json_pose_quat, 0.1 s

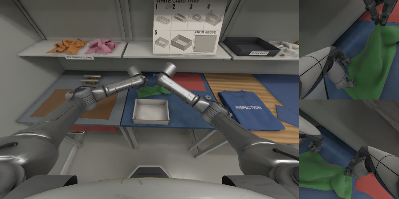R 768 -104 87, 6 0 -100, 100 -3 6, 0, tips 17 42 135, 18 56 136, 7 48 68, -11 47 60. L 776 59 20, -9 3 -100, -95 29 9, 54, tips 13 -16 134, 24 -86 135, 6 -86 135, -12 -86 132. Base. Head 0 50. Camera 134 0 629, 64 0 -77, 0 -100 0
{"right": {"position": [0.768, -0.104, 0.087], "rotation": [0.023, 0.719, 0.695, 0.021], "gripper": 0.000, "thumb": [0.017, 0.042, 0.135], "index": [0.018, 0.056, 0.136], "middle": [0.007, 0.048, 0.068], "ring": [-0.011, 0.047, 0.060]}, "left": {"position": [0.776, 0.059, 0.020], "rotation": [0.028, 0.595, -0.802, -0.037], "gripper": 0.054, "thumb": [0.013, -0.016, 0.134], "index": [0.024, -0.086, 0.135], "middle": [0.006, -0.086, 0.135], "ring": [-0.012, -0.086, 0.132]}, "base": [0.000, 0.000, 0.000], "head": [0.001, 0.873]}

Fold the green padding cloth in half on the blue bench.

{"right": {"thumb": [0.022, 0.078, 0.118], "index": [0.025, 0.022, 0.117], "ring": [-0.011, 0.046, 0.060]}, "left": {"position": [0.776, 0.059, 0.017], "rotation": [0.026, 0.596, -0.802, -0.035], "index": [0.025, -0.087, 0.135]}, "head": [0.002, 0.873]}
